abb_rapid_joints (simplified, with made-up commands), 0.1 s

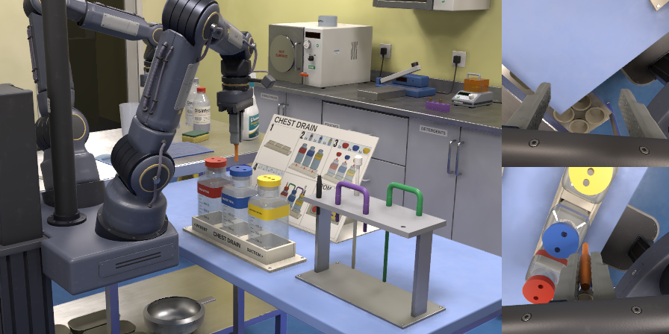R joints 5 8 31 109 -24 75 96, 356 -149 1145, 0 -1 -100, -87 -50 1, 12. L joints 8 5 14 105 -22 73 -34, 381 254 1142, 0 0 -100, -72 -69 0, 74. Torso joints 588. Base. Camera -694 -1498 1534, 61 75 -26, 78 -63 1
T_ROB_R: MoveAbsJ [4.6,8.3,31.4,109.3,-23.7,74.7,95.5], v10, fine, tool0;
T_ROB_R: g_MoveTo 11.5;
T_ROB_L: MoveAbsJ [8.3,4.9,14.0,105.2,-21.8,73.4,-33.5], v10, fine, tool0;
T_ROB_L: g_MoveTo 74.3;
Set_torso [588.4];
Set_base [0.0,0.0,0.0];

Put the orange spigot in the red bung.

T_ROB_R: MoveAbsJ [-2.3,18.2,36.0,103.6,-27.3,76.4,108.2], v400, fine, tool0;
T_ROB_R: g_MoveTo 8.0;
T_ROB_L: MoveAbsJ [8.3,4.9,14.0,105.0,-21.7,73.6,-33.6], v10, fine, tool0;
